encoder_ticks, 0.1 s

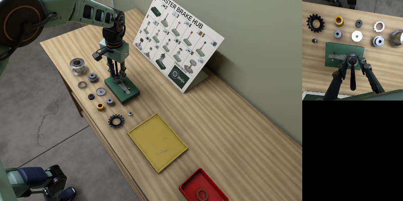R joints -9 51 16 79 -15 52 6, 592 190 923, 0 1 -100, -38 93 1, 40. Torso joints 413. Base. Camera 317 -296 1573, 40 37 -84, 77 -64 8
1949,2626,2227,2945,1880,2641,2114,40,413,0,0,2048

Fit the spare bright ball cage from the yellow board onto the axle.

1948,2628,2226,2945,1881,2639,2116,30,413,0,0,2048
